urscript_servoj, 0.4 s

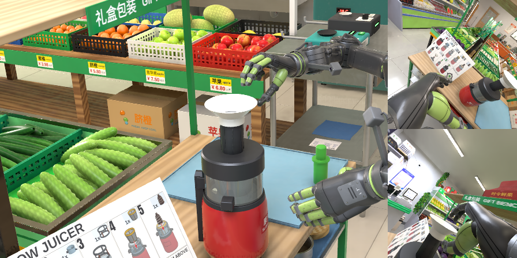R joints 79 66 -68 136 21 -28 74, 454 -75 404, 59 59 -55, 43 35 83, 56, tips 15 10 124, 24 83 125, 7 79 126, -10 41 61, -22 40 56. L joints 7 51 46 134 97 -97 85, 334 285 346, 15 -88 -45, -89 -32 32, 96, tips 15 12 123, 21 -106 124, 4 -106 125, -13 -107 122, -28 -104 102. Torso joints 473. Base. Camera 453 1290 905, 10 -91 -40, -99 -8 -6
servoj([1.3873, 1.1474, -1.1791, 2.3714, 0.3726, -0.4825, 1.2885]) # right
rq_move(106) # right
set_thumb([0.015, 0.010, 0.124]) # right
set_index([0.024, 0.083, 0.125]) # right
set_middle([0.007, 0.079, 0.126]) # right
set_ring([-0.010, 0.041, 0.061]) # right
set_little([-0.022, 0.040, 0.056]) # right
servoj([0.1298, 0.8846, 0.7950, 2.3420, 1.6914, -1.6994, 1.4854]) # left
rq_move(0) # left
set_thumb([0.015, 0.012, 0.123]) # left
set_index([0.021, -0.106, 0.124]) # left
set_middle([0.004, -0.106, 0.125]) # left
set_ring([-0.013, -0.107, 0.122]) # left
set_little([-0.028, -0.104, 0.102]) # left
set_torso([0.473])
set_base([0.000, 0.000, 0.0000])

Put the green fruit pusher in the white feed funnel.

servoj([1.5987, 1.4954, -1.2602, 2.4483, 1.0027, -0.3537, 1.0042]) # right
rq_move(88) # right
set_thumb([0.015, 0.008, 0.124]) # right
set_index([0.023, 0.086, 0.125]) # right
set_middle([0.007, 0.086, 0.126]) # right
set_ring([-0.010, 0.041, 0.064]) # right
set_little([-0.022, 0.040, 0.058]) # right
servoj([0.1300, 0.8850, 0.7918, 2.3402, 1.6895, -1.6979, 1.4842]) # left
